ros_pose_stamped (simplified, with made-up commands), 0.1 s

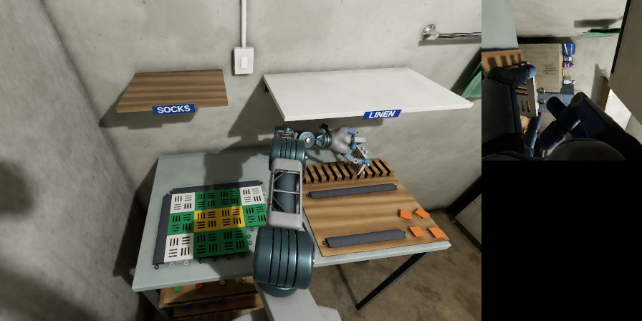R 643 -435 998, -4 -99 -14, -71 -7 70, 35, tips 0 -71 157, -24 0 96, 0 -17 125, -74 0 160. Base. Camera 23 150 1541, 73 -11 -67, -15 -99 0
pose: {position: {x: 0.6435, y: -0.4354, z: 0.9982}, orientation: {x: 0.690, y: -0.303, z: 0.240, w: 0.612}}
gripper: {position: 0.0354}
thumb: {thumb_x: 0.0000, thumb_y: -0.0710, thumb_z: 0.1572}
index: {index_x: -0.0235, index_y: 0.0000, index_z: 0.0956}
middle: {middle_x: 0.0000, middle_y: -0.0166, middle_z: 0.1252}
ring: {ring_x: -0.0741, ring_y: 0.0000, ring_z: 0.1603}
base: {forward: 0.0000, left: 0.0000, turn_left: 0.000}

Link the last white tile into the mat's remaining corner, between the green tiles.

pose: {position: {x: 0.6214, y: -0.4351, z: 1.0071}, orientation: {x: 0.689, y: -0.303, z: 0.241, w: 0.612}}
gripper: {position: 0.0209}
thumb: {thumb_x: 0.0000, thumb_y: -0.0592, thumb_z: 0.1580}
index: {index_x: -0.0232, index_y: 0.0000, index_z: 0.0979}
middle: {middle_x: 0.0000, middle_y: -0.0196, middle_z: 0.1208}
ring: {ring_x: -0.0569, ring_y: 0.0000, ring_z: 0.1617}
base: {forward: -0.0001, left: 0.0000, turn_left: 0.000}
